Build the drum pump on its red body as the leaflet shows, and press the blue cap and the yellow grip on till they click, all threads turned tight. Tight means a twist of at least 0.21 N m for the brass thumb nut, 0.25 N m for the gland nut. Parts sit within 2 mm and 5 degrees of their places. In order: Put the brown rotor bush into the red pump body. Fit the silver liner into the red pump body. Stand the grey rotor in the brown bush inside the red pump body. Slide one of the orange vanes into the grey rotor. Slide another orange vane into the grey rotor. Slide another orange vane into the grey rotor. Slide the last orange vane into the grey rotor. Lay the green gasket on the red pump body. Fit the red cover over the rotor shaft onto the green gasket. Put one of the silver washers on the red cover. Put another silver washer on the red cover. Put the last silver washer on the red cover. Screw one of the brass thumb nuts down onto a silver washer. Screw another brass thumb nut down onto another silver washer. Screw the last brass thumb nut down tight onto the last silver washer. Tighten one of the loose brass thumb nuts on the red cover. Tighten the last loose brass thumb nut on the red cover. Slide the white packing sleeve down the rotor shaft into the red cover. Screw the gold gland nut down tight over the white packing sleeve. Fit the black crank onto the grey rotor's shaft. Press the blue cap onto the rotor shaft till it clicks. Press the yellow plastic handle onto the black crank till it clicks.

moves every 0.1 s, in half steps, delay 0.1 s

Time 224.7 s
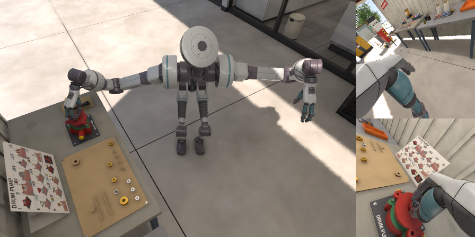C548 R333774503494600493461491408021t522538653i532579654m508580654e373801605 L674742479500600499499501600119t521514652i530370654m506370654e703763586

hold
R502492498504490503500t501536485
R505492497505482507500
R505492497503486505500
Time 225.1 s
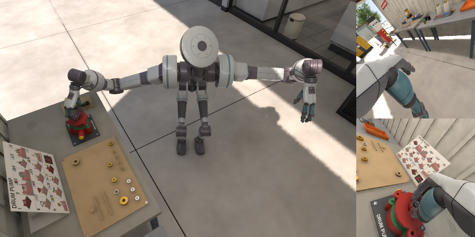C548 R333774503494600494464492407021t522538653i532579654m508580654e373800605 L674742479500600499499501600119t521514652i530370654m506370654e703763586

hold
hold
R502494500500502502500
R502494500498506502500
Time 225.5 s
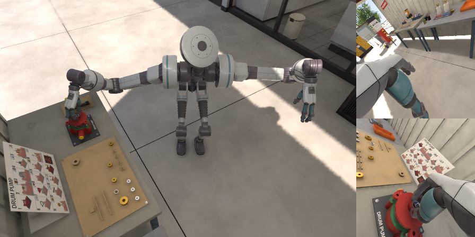C548 R333774503492600495470493405021t520538653i532579654m508580654e373799605 L674742479500600499499501600119t521514652i530370654m506370654e703763586

R502498500498508502500
R502502500498506500500
R502504498
R500504498
